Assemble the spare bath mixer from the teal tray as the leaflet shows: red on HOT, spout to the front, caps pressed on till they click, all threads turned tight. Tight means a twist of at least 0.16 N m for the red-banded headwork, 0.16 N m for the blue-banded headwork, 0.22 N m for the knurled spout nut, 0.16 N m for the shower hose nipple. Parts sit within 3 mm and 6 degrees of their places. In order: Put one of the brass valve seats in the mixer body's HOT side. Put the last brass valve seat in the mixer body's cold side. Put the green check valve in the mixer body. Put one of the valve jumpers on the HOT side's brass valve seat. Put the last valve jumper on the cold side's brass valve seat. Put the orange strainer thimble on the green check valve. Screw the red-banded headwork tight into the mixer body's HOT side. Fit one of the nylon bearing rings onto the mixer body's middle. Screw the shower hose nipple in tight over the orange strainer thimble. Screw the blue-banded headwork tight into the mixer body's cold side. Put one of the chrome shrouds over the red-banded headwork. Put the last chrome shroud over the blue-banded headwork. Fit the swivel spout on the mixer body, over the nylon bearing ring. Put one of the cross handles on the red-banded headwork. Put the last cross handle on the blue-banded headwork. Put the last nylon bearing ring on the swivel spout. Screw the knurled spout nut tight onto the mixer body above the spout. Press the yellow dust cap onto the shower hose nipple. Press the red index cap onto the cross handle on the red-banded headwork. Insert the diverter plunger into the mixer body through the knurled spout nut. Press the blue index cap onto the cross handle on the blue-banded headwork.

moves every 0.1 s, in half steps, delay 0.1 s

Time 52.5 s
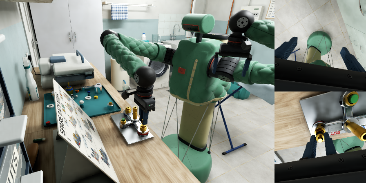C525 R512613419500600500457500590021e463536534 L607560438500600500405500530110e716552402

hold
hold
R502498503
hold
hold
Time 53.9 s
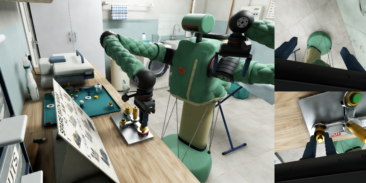C525 R512616419500600500457500590021e463538534 L607560438500600500405500530110e717552402

R499498503
hold
hold
hold
R499484503
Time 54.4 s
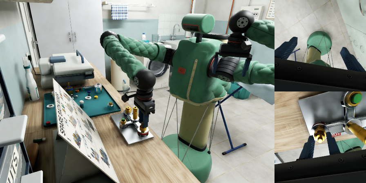C525 R512616419500600500457500590031e463538534 L607560438500600500405500530110e717552402

R496470505498502501500
R486448515498504501500e503478508
R473432524498506501500
R452428536499510503500
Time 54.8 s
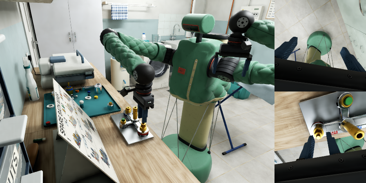C525 R509606421499600499460500592031e462532538 L607560437500600500405500530110e716552402

R434436546499514503500
R423446554499518503500e478478556
R418458557498518504503e476482560
R418466557499518506500e477490558
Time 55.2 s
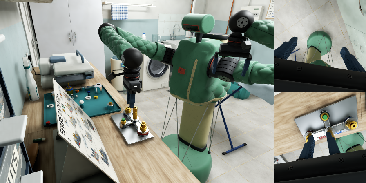C525 R492595432497600498471500596031e456526553 L606560438500600500405500530110e717552402

R415474559501518504500e477494558
R416478561501518504500e478498559
R412482563499520506500e479500561
R413488560499520506500e480504555
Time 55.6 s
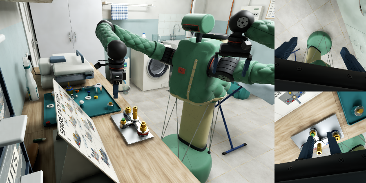C525 R474591444493600499485500599034e451524569 L607560438500600500405500530110e717552402

R411488562499520506500e482504554
R414492562501518504500e485506552
R411496564501520504500e485510552
R411498562501520504500e486512546
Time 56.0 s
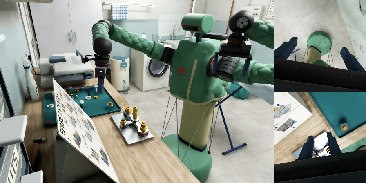C525 R454589457490599500500500600034e447524583 L607560438500600500405500530110e717552402

R410498563501520504500e486512546
R412502563501520504500e488514545
R412502563500520507500e490514541
R411506564500520507500e490516538
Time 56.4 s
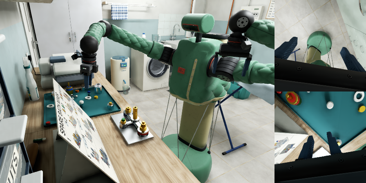C525 R435590470486599502515500599034e444526596 L606560438500600500405500530110e717552402

R411508564501518504500e491516536
R414510562501518504500
R414512562502520506500
R414512562502520506500
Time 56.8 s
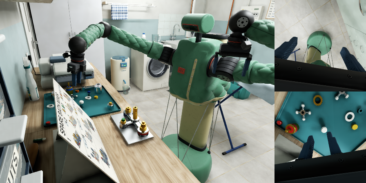C525 R415593483483598505529500596034e442529606 L606560438500600500405500530110e717552402

R416514561502518503500e495514518
R414518562502518503500
R416518561502518506500
R412524563502520506500
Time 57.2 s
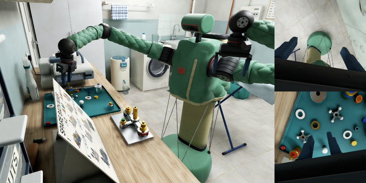C525 R396597496481598509542500591034e441532613 L607560438500600500405500530110e717553402

R414526562502520506500
R417530560502518503500e494522502
R419534559502518503500e493522497
R426540554503516505500e492528496
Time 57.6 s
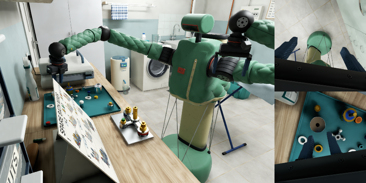C525 R378604508480597513555500583034e440537617 L606560438500600500405500530110e717553402

R432546552503514505500e490532492
R450546540501512504500e491526487
R465544527499508503500
R481534515501504502500
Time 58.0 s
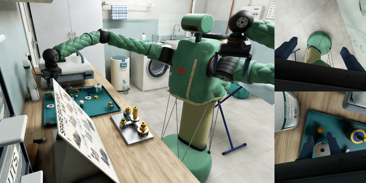C525 R365615517480597516562500578034e439542618 L606560438500600500405500530110e717553402

R495520506
R501508502
hold
hold
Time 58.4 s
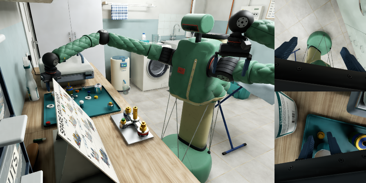C525 R364618518479596517563500578034e438543618 L606560438500600500405500530110e717553402

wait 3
R503498501
hold
R503496501
hold
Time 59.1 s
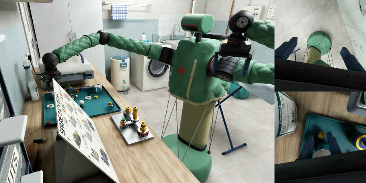C525 R365618517479596517563500578034e438543617 L606560438500600500405500530110e717553402

hold
R501508502
R501520502
R501530502
R499532503
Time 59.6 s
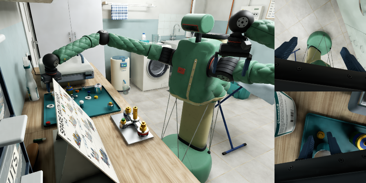C525 R365621517479596517563500578034e438545617 L606560438500600500405500530110e717553402

R501526504
R502514503
R501504502
hold
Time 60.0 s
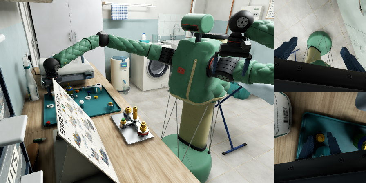C525 R365627518479596517563500578034e437547617 L606560438500600500405500530110e717553402

hold
R503496501500500500466
hold
hold
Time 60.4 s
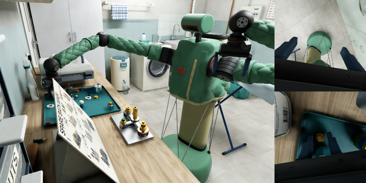C525 R365627517479596517563500578024e437547617 L606560438500600500405500530110e717553402

hold
hold
hold
R499484503
R501468502
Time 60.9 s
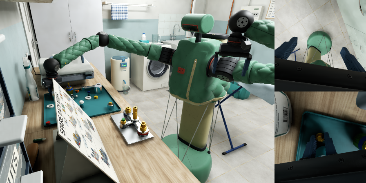C525 R365626517479596517563500578021e437547617 L606560438500600500405500530110e717553402

R509444499
R518426495500496500500e506474491
R537414487500490500500e508466494
R556418476500486500500e510464493
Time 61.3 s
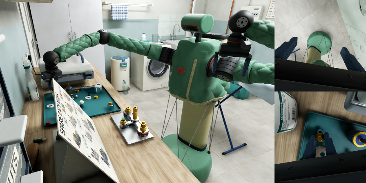C525 R367614516479596516561500579021e439542618 L606560438500600500405500530110e717553402

R573428469500482500500
R583442462500480500500
R591454459500478500500
R594462457501478497500e506478484
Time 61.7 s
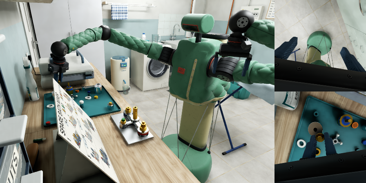C525 R386599508475596513547501588021e441534620 L606560438500600500405500530110e717553402

R595472458501476497500e505480479
R595476458500476500500e504484478
R597482457500476500500e503488476
R598484456499476498500e503486469
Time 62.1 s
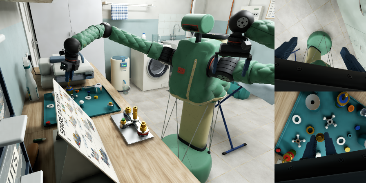C525 R407594498474596508531500595021e443529618 L606560438500600500405500530110e717553402

R598490456499476498500e502488467
R597494457499476498500e501490463
R598498459500476500500e502490457
R600498458500474500500e502490454
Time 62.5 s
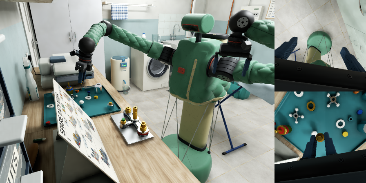C525 R428593488473596503513500599021e444525612 L607560438500600500405500530110e717553402

R600500458499474498500e502494450
R600504455501476497500e503492444
R598508456500476500500e503494442
R598510456500474500500e505494441
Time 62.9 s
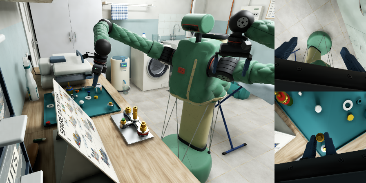C525 R450594478473596499494500600021e445522603 L607560438500600500405500530110e717552402

R600512458499474498500e505496438
R596514460499476498500e506500435
R596520460499476498500e507502429
R595526458500476500500e508506424
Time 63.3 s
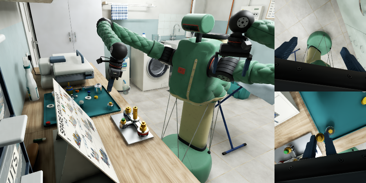C525 R472598468474596493475500597021e447521590 L607560438500600500405500530110e717552402

R592530461500478500500e510508423
R584534463499480498500e510512427
R568538472499482498500
R550540480499486498500
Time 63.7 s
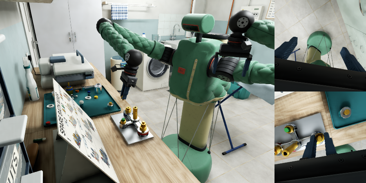C525 R490606460475596490461500592021e449522576 L607560437500600500405500530110e717552402

R528530491
R512520499500498500500
R504510502
hold
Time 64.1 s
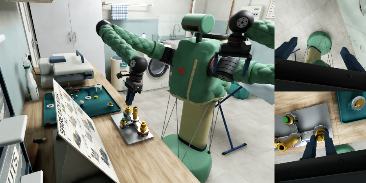C525 R493611459476596489458500591021e449524572 L606560438500600500405500530110e717552402

hold
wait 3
R498496504
hold
hold
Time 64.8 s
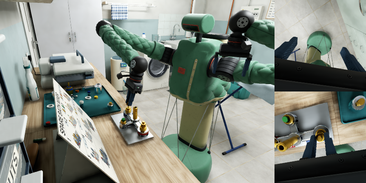C525 R493611459476596489458500591021e449524573 L607560438500600500405500530110e717552402

hold
R502502503
R502506503
R501508502
R499506503
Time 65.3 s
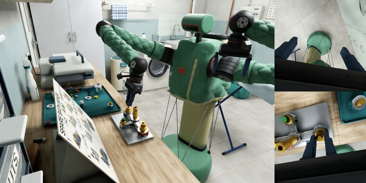C525 R493612459476596489458500591021e449525572 L607560438500600500405500530110e717552402

R499504503
R501502504
R502500503
hold
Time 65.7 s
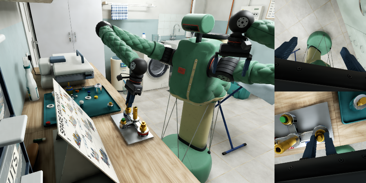C525 R493614459476596489458500591021e449526572 L606560438500600500405500530110e717552402

R499498503
hold
R499498503
R501502502
R501508502
R499508503
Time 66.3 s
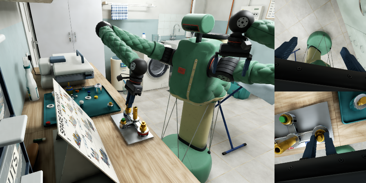C525 R493615459476596489458500591021e449526571 L607560438500600500405500530110e717552402

R499504503
hold
R501500504498500501510
hold
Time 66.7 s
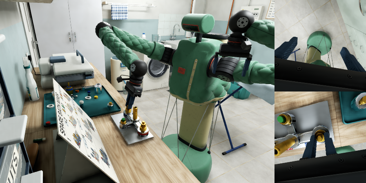C525 R493616459476596489458500591021e449527571 L606560438500600500405500530110e717552402

hold
R499498503
hold
hold
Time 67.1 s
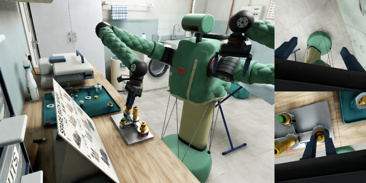C525 R493616459475596488458500591024e448527572 L607560438500600500405500530110e717552402

hold
hold
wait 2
R499486503
R498470504e504488499
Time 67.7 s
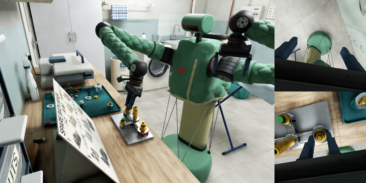C525 R493615459475596489458500591031e449526572 L606560438500600500405500530110e717552402

R491446511500504500500e505478514
R480428521500508500500e503476529
R462424536500514500500e499478547
R445430550500520500500e495480559
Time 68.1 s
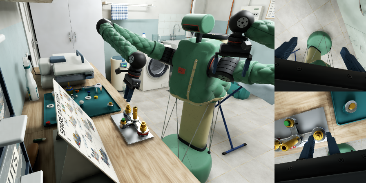C525 R488602463475596490463500593031e449520580 L607560438500600500405500530110e717552402

R433446558500524500500e492488566
R425456564500526500500e492496569
R422470566502528499500e491504567
R421476569500530500500e491506567
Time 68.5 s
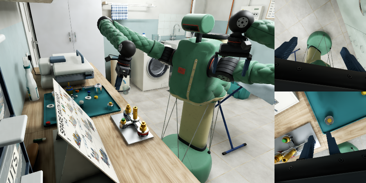C525 R472592476474596495482500598031e447518597 L606560438500600500405500530110e717552402

R421486569500530500500e491512565
R420492570500530500500e493514563
R420498570501528502500
R418502571501528502500
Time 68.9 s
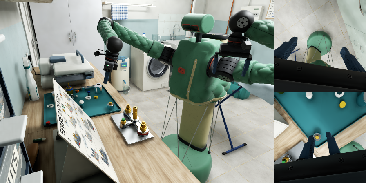C525 R457591489474596500502500600031e446520610 L607560438500600500405500530110e717552402

R420506570500530500500e494524555
R424510570500530500500e497520551
R424512570500528500500e497524548
R421516569500528500500e496528544
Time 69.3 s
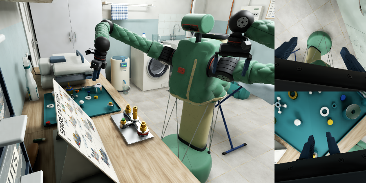C525 R437593506475597507526500596031e445526628 L606560438500600500405500530110e717552402

R423522568501528502500e496530539
R423526568501528502500e496530537
R425530567500528500500e497530534
R426532566500528500500e497530531
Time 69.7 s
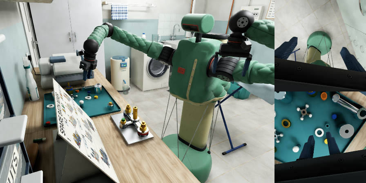C525 R420600520477597512547500589031e445532639 L606560438500600500405500530110e717553402

R430538563501526502500e497530527
R433544561501526502500e496530522
R438552558500524500500e495532518
R447556549500520500500
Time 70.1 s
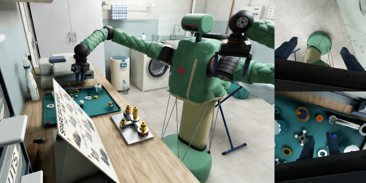C525 R405610533480596517563500578031e445539646 L606560438500600500405500530110e717552402

R462554536501514502500e491540508
R476546522499510503500e488544501
R488534511e491532497
R496522505
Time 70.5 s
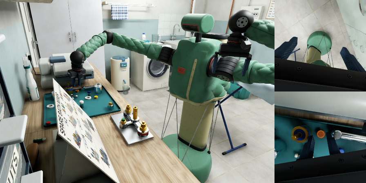C525 R398620538481596518569500572031e443547649 L606560438500600500405500530110e717552402

R501508502500500500500
hold
R503496501
hold
hold
